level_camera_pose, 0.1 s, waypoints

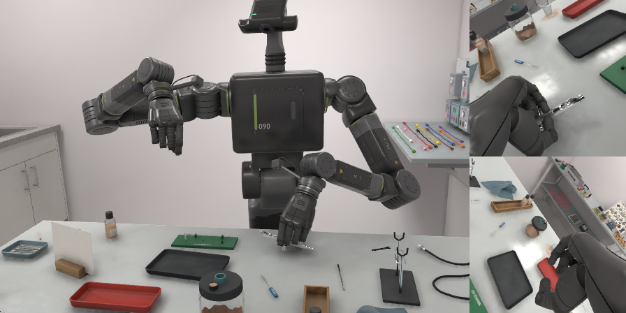R -151 237 988, 2 100 -6, 30 -6 -95, 12, tips 17 28 106, 18 67 108, 6 43 75, -10 40 66, -21 39 60. L 102 486 1009, -25 96 12, 38 -2 93, 0, tips 18 -35 105, 19 -55 107, 7 -43 72, -10 -41 63, -21 -39 58. Base. Camera 502, -1 24 97, 100 4 0
R462559497502600494530494405012t500500500i500500500m500500500r500500500l500500500 L526621502475596512538498593000t500500500i500500500m500500500r500500500l500500500 B500500500

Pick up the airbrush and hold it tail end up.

R462559497502600494530494405013t500501499i500500499 L523601499446576536547492588000t502482490i504518488m500500495r500500496l501499497
